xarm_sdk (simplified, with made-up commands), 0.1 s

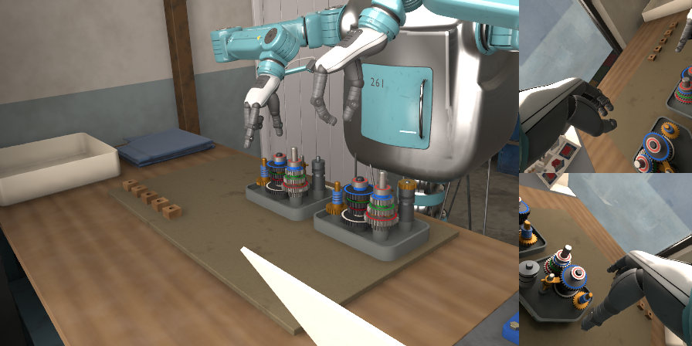R 444 -123 955, 1 4 -100, 98 21 2, 71, tips 15 -12 123, 15 104 124, 6 43 78. L 497 150 1054, 0 0 -100, -94 34 0, 16, tips 15 -31 124, 24 -62 125, 6 -62 125. Base. Camera 1048 652 1227, -57 -75 -34, -78 62 -6
right.set_servo_cartesian([443.6, -122.9, 954.9, 178.9, -1.9, 102.4])
right.set_gripper_position(625)
right.move_thumb(14.8, -11.7, 123.1)
right.move_index(15.4, 104.4, 124.2)
right.move_middle(6.0, 43.1, 77.6)
left.set_servo_cartesian([497.5, 150.1, 1054.0, -179.8, 0.0, -109.9])
left.set_gripper_position(138)
left.move_thumb(14.7, -31.5, 123.9)
left.move_index(24.2, -61.9, 125.1)
left.move_middle(6.2, -62.3, 125.1)
base.move(0.0, 0.0, 0.0)

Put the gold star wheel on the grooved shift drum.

right.set_servo_cartesian([442.7, -120.8, 960.9, 178.9, -1.9, 102.9])
right.set_gripper_position(589)
right.move_thumb(15.3, -6.7, 124.1)
right.move_index(14.9, 100.0, 125.1)
right.move_middle(6.0, 43.3, 74.3)
left.set_servo_cartesian([497.5, 149.8, 1053.9, -179.8, 0.0, -109.9])
left.set_gripper_position(139)
left.move_thumb(14.6, -31.3, 124.0)
left.move_index(24.3, -61.9, 125.0)
left.move_middle(6.2, -62.5, 125.2)
base.move(0.1, 0.0, 0.0)
